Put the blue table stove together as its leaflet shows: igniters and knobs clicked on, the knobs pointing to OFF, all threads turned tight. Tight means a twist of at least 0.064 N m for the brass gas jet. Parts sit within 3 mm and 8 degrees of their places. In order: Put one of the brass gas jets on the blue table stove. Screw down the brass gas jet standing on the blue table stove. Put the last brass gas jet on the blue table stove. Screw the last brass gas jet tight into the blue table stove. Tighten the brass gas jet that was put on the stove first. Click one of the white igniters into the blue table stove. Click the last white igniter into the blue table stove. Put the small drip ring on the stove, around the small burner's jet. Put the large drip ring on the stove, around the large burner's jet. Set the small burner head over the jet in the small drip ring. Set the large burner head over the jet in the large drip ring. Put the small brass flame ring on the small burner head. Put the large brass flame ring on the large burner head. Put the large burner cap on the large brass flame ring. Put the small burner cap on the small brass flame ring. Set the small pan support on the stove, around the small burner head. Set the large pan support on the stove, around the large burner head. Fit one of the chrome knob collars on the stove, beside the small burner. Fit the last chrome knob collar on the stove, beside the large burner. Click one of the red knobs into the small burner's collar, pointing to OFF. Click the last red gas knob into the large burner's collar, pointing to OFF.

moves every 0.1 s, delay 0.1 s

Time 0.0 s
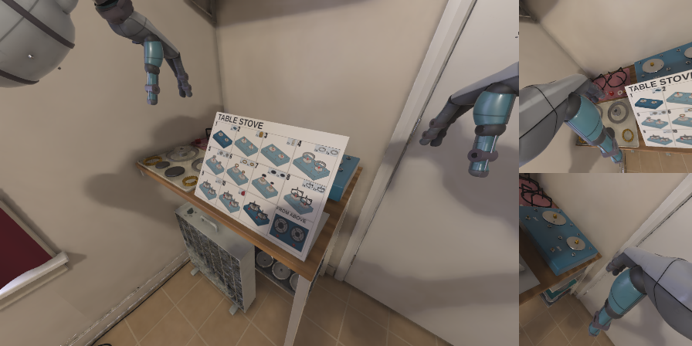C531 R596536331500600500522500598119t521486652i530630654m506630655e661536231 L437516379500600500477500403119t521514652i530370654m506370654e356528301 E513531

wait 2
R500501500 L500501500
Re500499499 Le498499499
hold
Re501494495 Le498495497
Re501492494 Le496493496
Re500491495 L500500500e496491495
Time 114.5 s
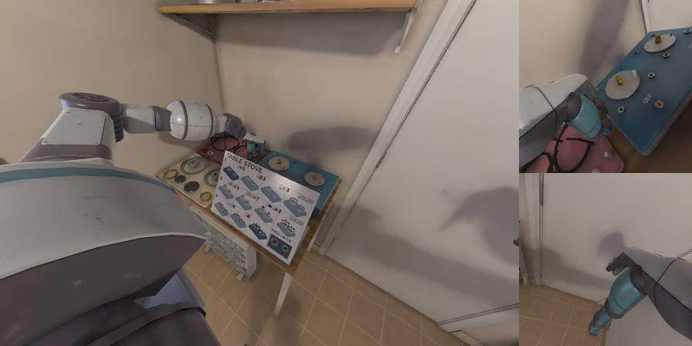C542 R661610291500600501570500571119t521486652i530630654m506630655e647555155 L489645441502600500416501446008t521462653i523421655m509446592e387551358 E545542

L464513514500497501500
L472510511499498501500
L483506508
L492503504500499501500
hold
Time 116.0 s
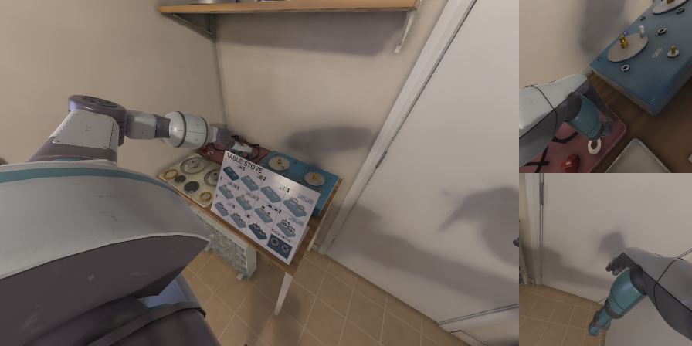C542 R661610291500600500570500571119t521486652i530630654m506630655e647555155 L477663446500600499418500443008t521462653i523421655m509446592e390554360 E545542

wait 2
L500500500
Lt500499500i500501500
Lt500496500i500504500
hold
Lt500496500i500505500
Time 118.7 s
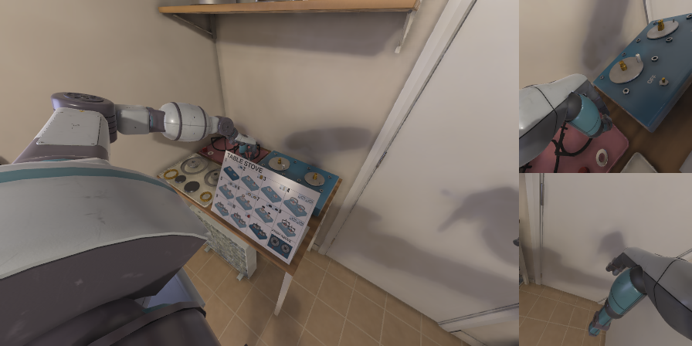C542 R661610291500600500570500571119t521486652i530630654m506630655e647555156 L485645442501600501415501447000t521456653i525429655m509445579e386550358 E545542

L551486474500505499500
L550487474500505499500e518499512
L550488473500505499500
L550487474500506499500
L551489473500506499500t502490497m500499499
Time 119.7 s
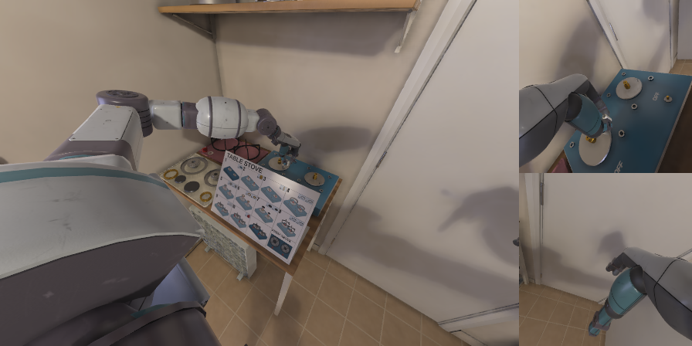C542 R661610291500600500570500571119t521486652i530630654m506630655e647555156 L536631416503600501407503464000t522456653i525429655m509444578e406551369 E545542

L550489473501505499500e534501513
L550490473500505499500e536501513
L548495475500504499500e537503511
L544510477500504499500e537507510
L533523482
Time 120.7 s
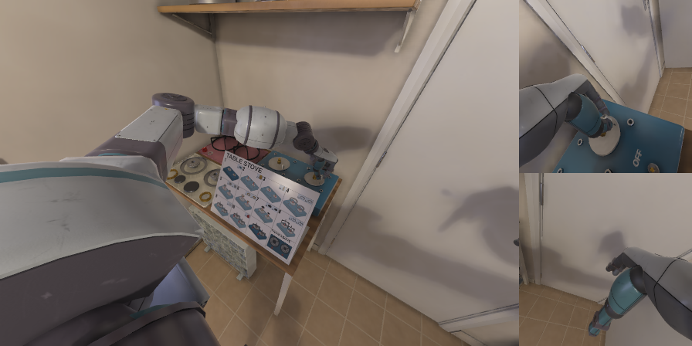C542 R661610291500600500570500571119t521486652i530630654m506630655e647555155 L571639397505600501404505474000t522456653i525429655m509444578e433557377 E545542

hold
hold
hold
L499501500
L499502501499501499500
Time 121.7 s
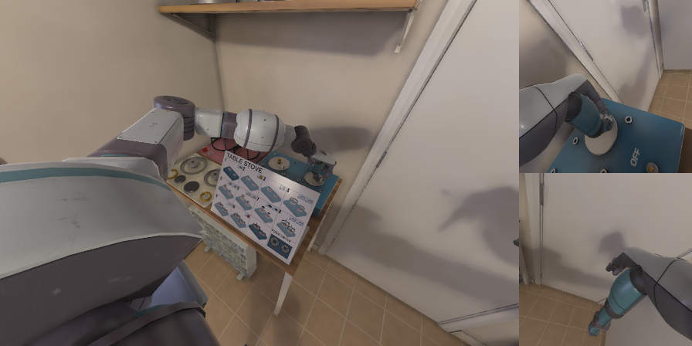C542 R661610291500600500570500571119t521486652i530630654m506630655e647555155 L571642397507600499404506474000t522456653i525429655m509444578e433559377 E545542

L500505500
L500504500
L500502500
hold
hold
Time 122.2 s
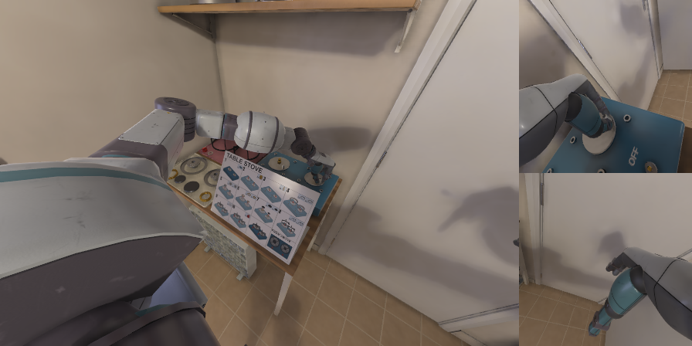C542 R661610291500600500570500571119t521486652i530630654m506630655e647555155 L571644397507600498404506474000t522456653i525429655m509444578e433559377 E545542

Lt503488497i501512496m500501501
L500501500t504481493i503519492
Lt504478492i504522491
L500503500t503478492i504522491
L500503500m500500499
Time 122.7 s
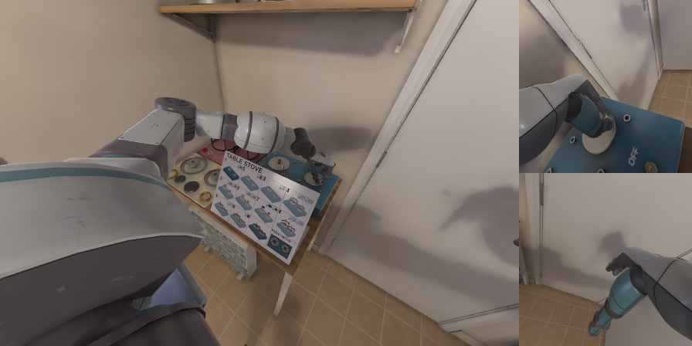C542 R661610291500600500570500571119t521486652i530630654m506630655e647555155 L570644397507600498404506474000t523455653i527429655m509445579e433560377 E545542

L500503499
L500503500
L500503500
L500504500
L500505500
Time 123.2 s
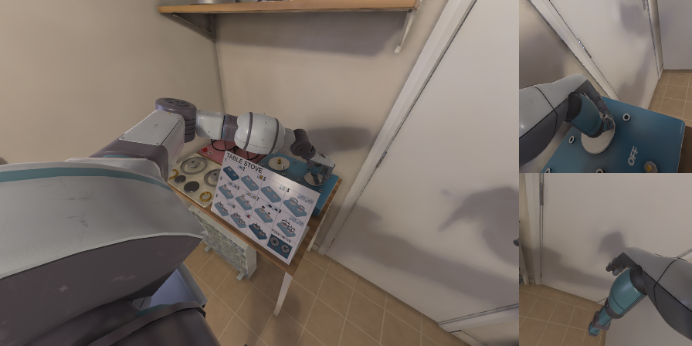C542 R661610291500600500570500571119t521486652i530630654m506630655e647555156 L571645398507600498404506474000t522455653i526429655m509445578e434560377 E545542

L500506500
L500507500
L500508500e502499500
L500509500
R501501501 L501501501500500500500
L500501500
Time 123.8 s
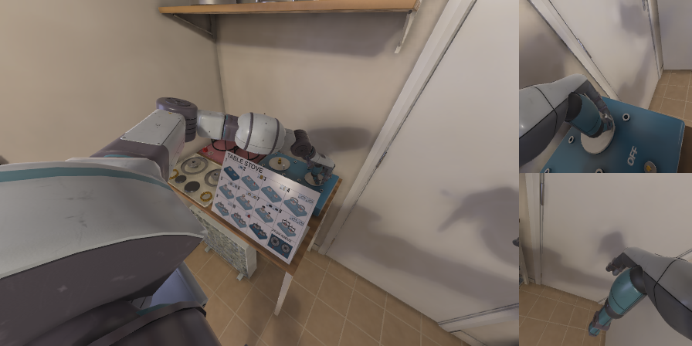C542 R661610292500600501570500571119t521486652i530630654m506630655e648555156 L571646398507600499404507474000t522455652i526430655m509445578e435560378 E545542

hold
hold
L501501500t505478492i502522491
hold
Lt504482494i502518493
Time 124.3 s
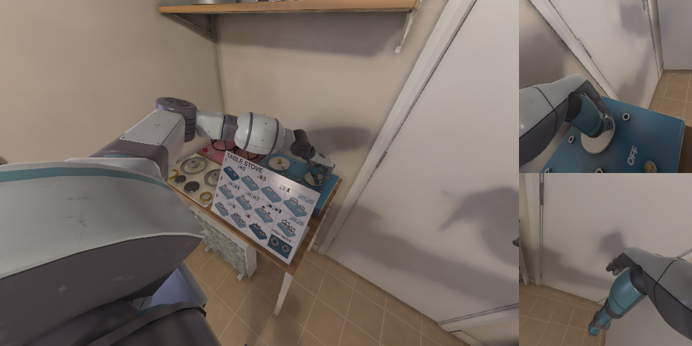C542 R661610291500600500570500571119t521486652i530630654m506630655e647555156 L571645398507600499404507474000t522456653i525430655m509445578e434560378 E545542

Lt502493498i502507498
L500502500t501500500i501500500
Lt500501500i501499500
L500501500i500499500
L501495500i500499500
L501488500t500502500i500498500
L500481500i500498500
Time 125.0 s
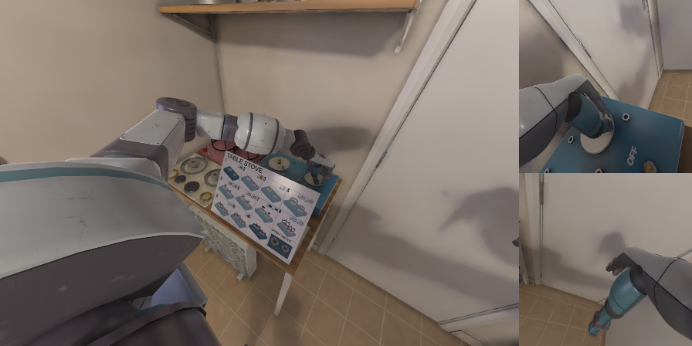C542 R661610291500600500570500571119t521486652i530630654m506630655e647555156 L571645397507600498404507474002t522458653i526427655m509445578e434560377 E545542

L500480500t501502499
L500487500t500501500i499498500m500501502
L499496500500500501500m500501507
Li498498500m500501510
Lm500501509
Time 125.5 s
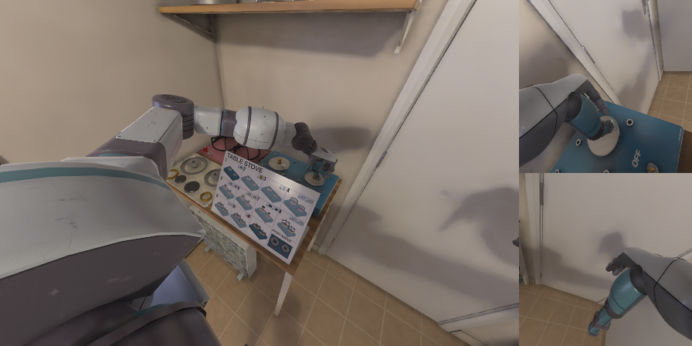C542 R661610291500600500570500571119t521486652i530630654m506630655e647555156 L571638398507600499404507474005t522461653i525424655m509446581e433557378 E545542

Lm500500507
L500500500m500500503
Lm500499502e503492502
R500500500 Lm500499502e505485503
L501500500e505482503
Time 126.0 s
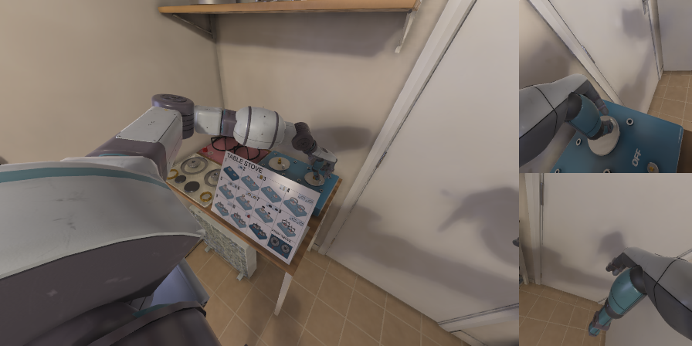C542 R661610291500600500570500571119t521486652i530630654m506630655e647555155 L571638397507600499404506474006t522461653i524423655m509446591e433556378 E545542

Le506482502
Le506482502
Le505484502
hold
hold
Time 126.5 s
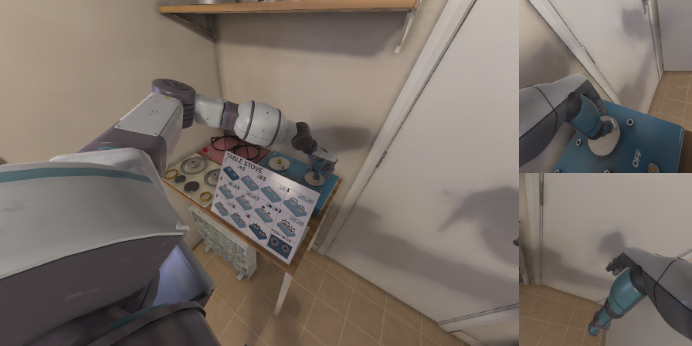C542 R661610291500600500570500571119t521486652i530630654m506630655e647555155 L571638397507600499404506474006t522461653i524423655m509445593e435547379 E545542

L500499501
hold
hold
hold
Lt499501500i500498500
Lt499514503i499481501m499497509
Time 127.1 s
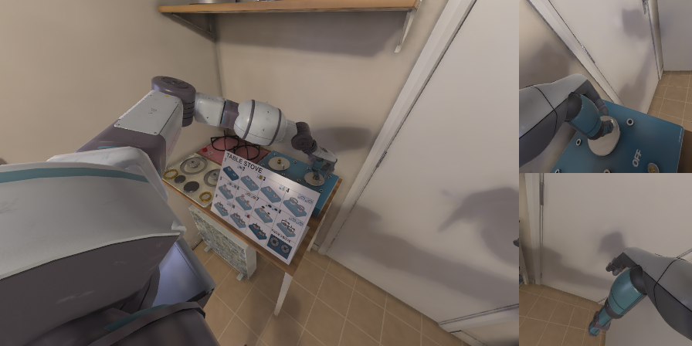C542 R661610291500600500570500571119t521486652i530630654m506630655e647555155 L570638397507600499404506474006t522461653i524423655m509445593e435547379 E545542

Lt498539502i500452495m497478533
Lt498564489i504433482m497434545
Lt500562480i507440475m498412528
Lt498544477m500427505
Lt501521485i503486490
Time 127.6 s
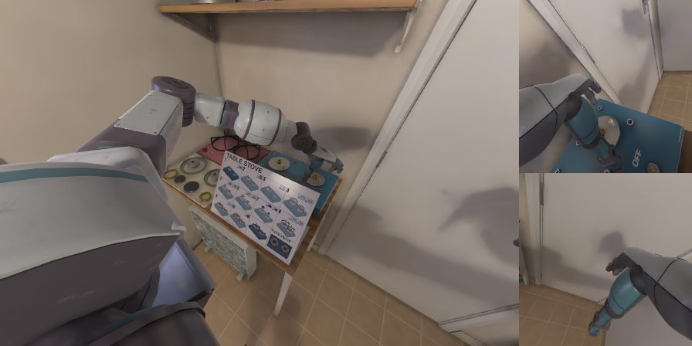C542 R661610291500600500570500571119t521486652i530630654m506630655e647555155 L570638397507600499404506474119t520536639i529344633m506359638e435547379 E545542

Lt502507493i501496497m500481493
Lt502503496
hold
hold
L492491502t500493508i500503504m500503504
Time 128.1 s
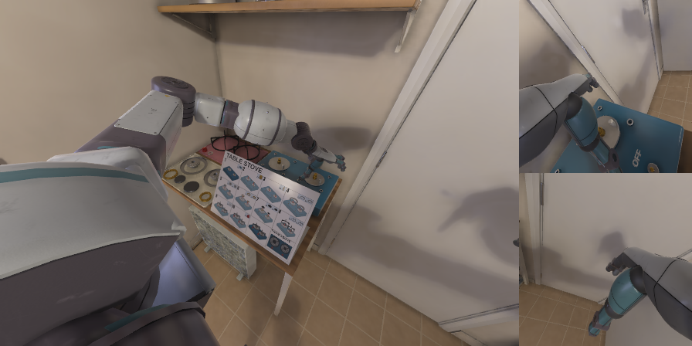C542 R661610291500600500570500571119t521486652i530630654m506630655e647555155 L570638397507600499404506474119t521544630i530340630m506340632e435547379 E545542

L482482505t500488511i500507507m500507507
L466481509i500510509m500510509
L452490512500501501500t500491505i500511509m500511509e459494489
L445497515t500493504i500506505e454496486
L445498516500501501500i500505504m500505504e456498485
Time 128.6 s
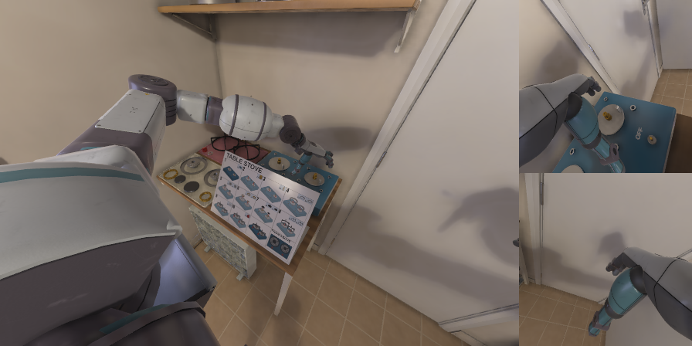C542 R661610291500600501570499571119t521486652i530630654m506630655e647555155 L553632402507600499403506475119t521530642i530353642m506353644e419544375 E545542

L444501515t500499502i500501501m500501500
L445500515499501501500t500502499i500506503m500502501
L445498515499501501500t500506496i500503502m500502502
L445500515t500501498
L444502515500501502500t500497502i500499500m500499500
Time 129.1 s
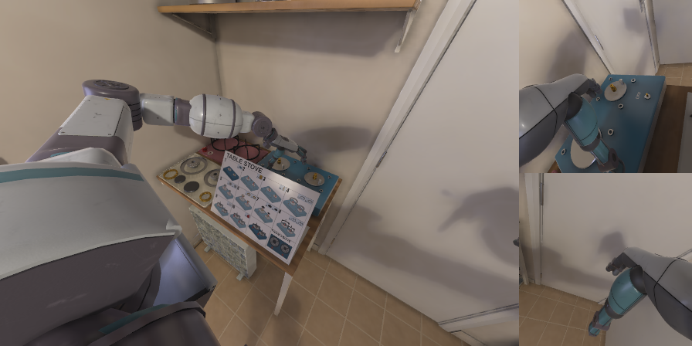C542 R661610291500600501570500571119t521486652i530630654m506630655e647555155 L528632409505600499403505477119t522531642i530357645m506356646e400545367 E545542

L445500515t500491504i500505502m500503500
L445500515500501501500t500499500i500500501m500501500
L444500515499501501500t500501500i500499500
L445500515500501502500t500502499
L445500515500501502500
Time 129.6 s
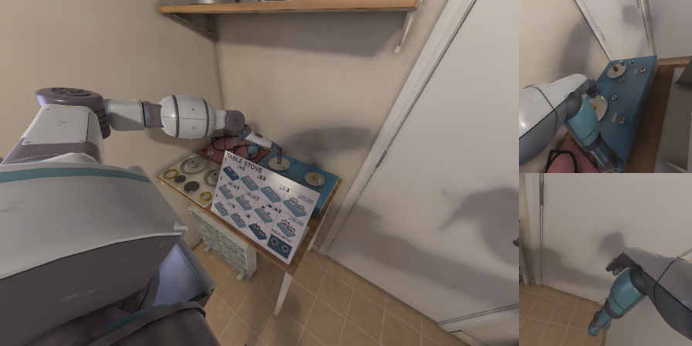C542 R661610291500600501570500571119t521486652i530630654m506630655e647555155 L497632417504600499402504478119t521527644i530357646m506357646e380546353 E545542

L445501515
L444501515499501501500
L444502514
Re500499500 L445504514500501502500e483504482
L446512511500501502500
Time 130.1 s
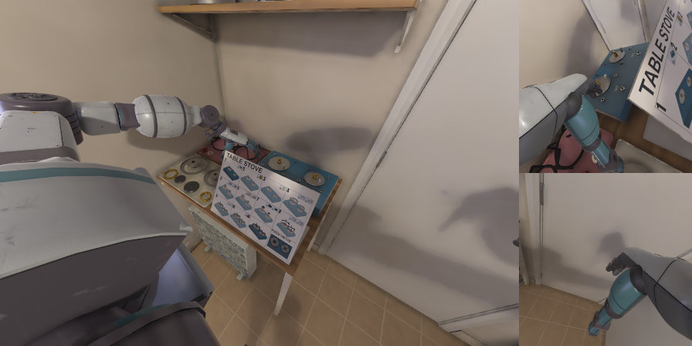C542 R661610291500600500570500571119t521486652i530630654m506630655e647555155 L471632423503600499402503480119t522527644i530357646m506357646e371546345 E545542

L448520508
L449530504500501501500
L456533501500501501500
L462535499500501502500
L470532498
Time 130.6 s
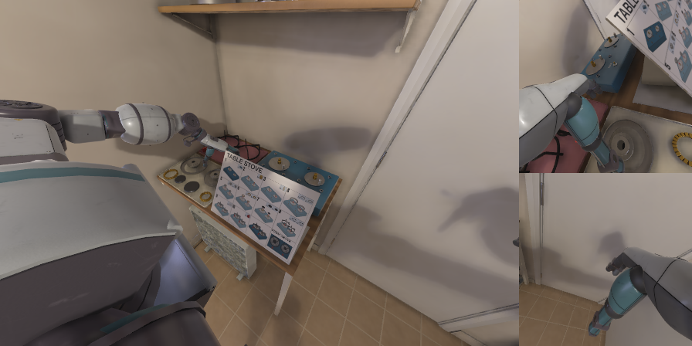C542 R661610291500600500570500571119t521486652i530630654m506630655e647555155 L447645426501600499402501482119t522527644i530357646m506357646e365548338 E545542

L478525498
L484519498
L492510499
L497504500
hold
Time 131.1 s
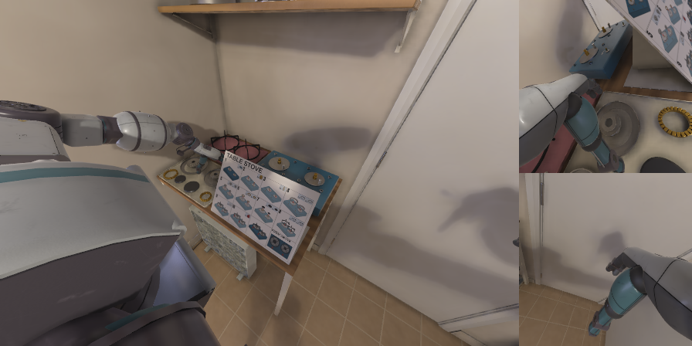C542 R661610291500600500570500571119t521486652i530630654m506630655e647555155 L438655425500600499402500482119t522527644i530357646m506357646e365548338 E545542

hold
L501510500
L501521501500501500500
L500527501
L501524501
L500519500
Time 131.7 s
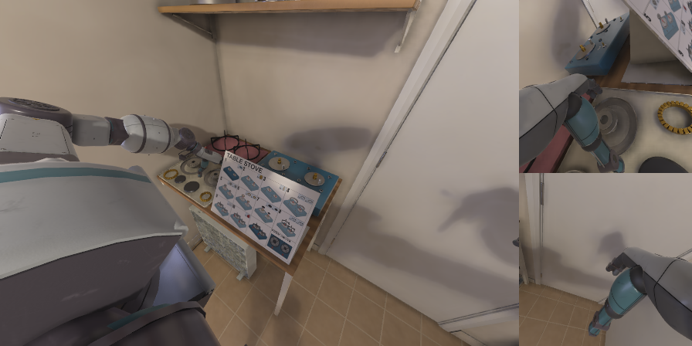C542 R661610291500600500570500571119t521486652i530630654m506630655e647555155 L438664425500600499401500483119t522527644i530357646m506357646e369548342 E545542

L500513499
hold
L500501500501500500500
L500500500
Lt500497502i500505503m500503502
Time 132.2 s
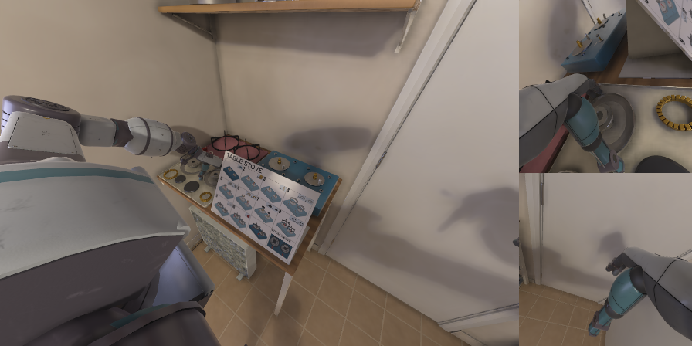C542 R661610291500600500570500571119t521486652i530630654m506630655e647555155 L438667425500600500401500483119t522527644i530357646m506357646e370549344 E545542

Lt500494504i500506504m500506505
Lt500491506i500506504m500509506
Lt500492505i500506503m500505503
Lt500499500m500504502
Lt500496500i500508503m500505501
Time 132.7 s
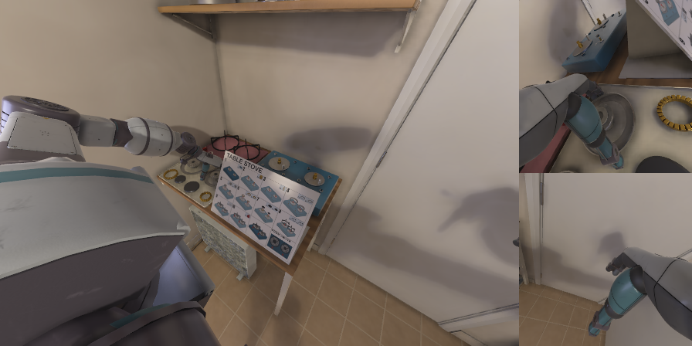C542 R661610291500600500570500571119t521486652i530630654m506630655e647555156 L438667425500600500401500483119t521521649i530363650m506363651e370549344 E545542

Lt500488502i500513505m500508502
Lt500481504i500515505m500509502
hold
hold
Li499516505
hold
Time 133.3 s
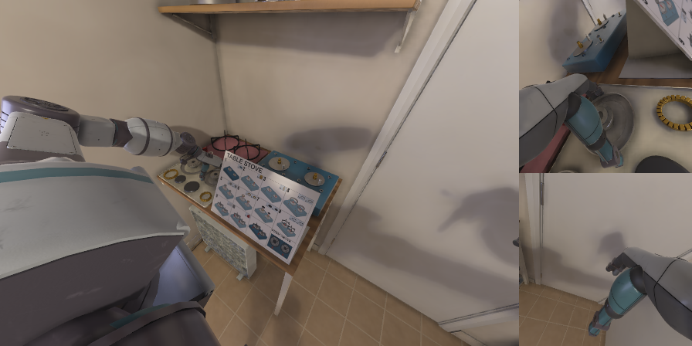C542 R661610291500600500570500571119t521486652i530630654m506630655e647555156 L438667425501600500401501483119t522519649i530364651m506364652e370549344 E545542

hold
L500489500500501501500
L501475500500502501500
L506460501500503501500e489500489
L513453501499505500500e491499489
L521451502500505500500e495500494
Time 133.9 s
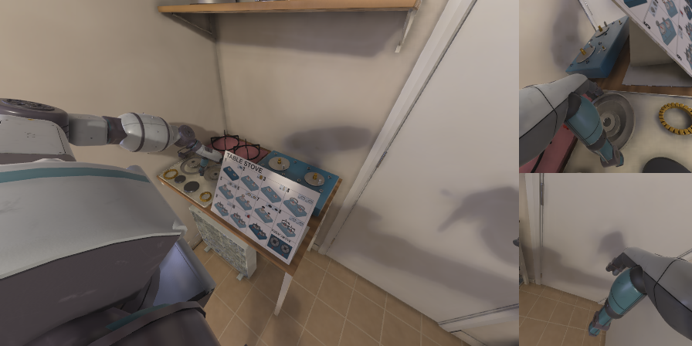C542 R661610291500600500570500571119t521486652i530630654m506630655e647555155 L440656425500600500401500486119t522518649i530364651m505364652e367548340 E545542

L528453503500506500500
L534457503499506500500
L539461502499506500500
L545470499499507500500
L550477496500507500500t498485503m501509501
